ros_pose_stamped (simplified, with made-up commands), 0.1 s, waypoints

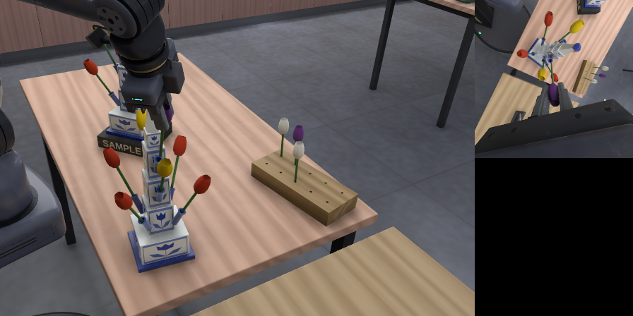R 263 -332 386, 33 20 -92, 76 52 39, 19. Base. Camera -129 -887 759, 59 58 -56, 72 -70 3
pose: {position: {x: 0.2633, y: -0.3323, z: 0.3865}, orientation: {x: 0.459, y: 0.866, z: 0.172, w: 0.101}}
gripper: {position: 0.0189}
base: {forward: 0.0000, left: 0.0000, turn_left: 0.000}

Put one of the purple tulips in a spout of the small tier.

pose: {position: {x: 0.2647, y: -0.3309, z: 0.3825}, orientation: {x: 0.459, y: 0.866, z: 0.172, w: 0.101}}
gripper: {position: 0.0179}
base: {forward: 0.0004, left: 0.0003, turn_left: 0.000}
